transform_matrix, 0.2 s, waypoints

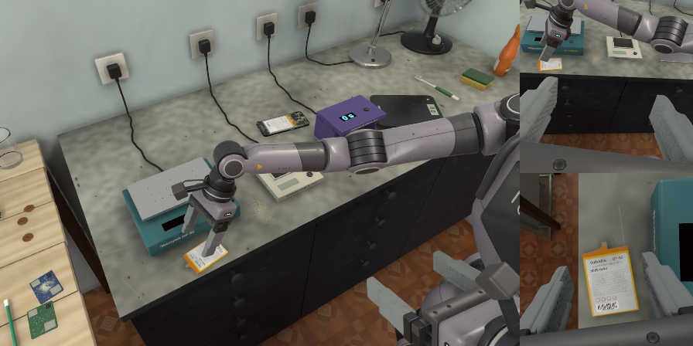R 689 -162 73, 37 30 -88, 64 -77 1, 70. L 361 79 337, 35 -82 -45, -93 -38 -3, 94. Camera 552 320 777, 0 -70 -72, -100 0 0
right matrix: 0.674 0.637 0.374 0.689 0.562 -0.771 0.299 -0.162 0.479 0.009 -0.878 0.073; gripper: 0.070
left matrix: 0.147 -0.926 0.347 0.361 -0.426 -0.376 -0.823 0.079 0.893 -0.027 -0.450 0.337; gripper: 0.094

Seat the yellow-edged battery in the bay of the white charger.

right matrix: 0.674 0.639 0.370 0.692 0.568 -0.769 0.292 -0.155 0.472 0.013 -0.882 0.046
